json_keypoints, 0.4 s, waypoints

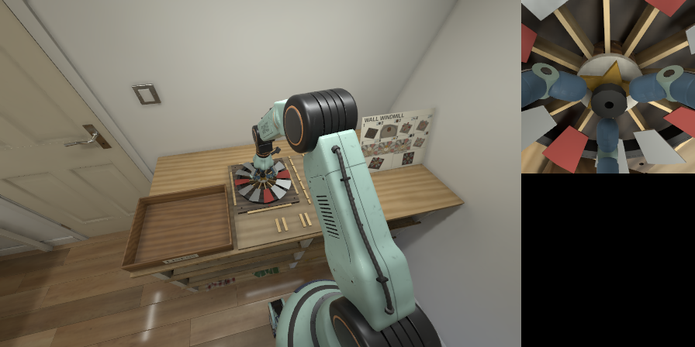R 564 74 909, 1 1 -100, -100 3 -1, 36, tips 0 -26 132, 22 13 132, -22 12 132. Base. Head -12 50. Camera 44 194 1561, 63 -13 -77, -21 -98 0
{"arm": {"points": [562.8, 73.0, 1029.1, 591.7, 72.9, 909.3, 536.1, 74.6, 908.9], "thumb": [0.0, -26.2, 132.4], "index": [21.9, 13.1, 132.3], "middle": [-22.3, 12.5, 132.2]}, "base": [0.0, 0.0, 0.000], "head": [-0.209, 0.873]}

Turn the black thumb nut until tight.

{"arm": {"points": [562.9, 72.9, 1029.2, 586.3, 73.0, 909.4, 541.6, 74.4, 909.0], "thumb": [0.0, -21.2, 132.3], "index": [16.7, 9.7, 132.3], "middle": [-16.8, 9.7, 132.2]}, "base": [-0.1, -0.1, 0.000]}
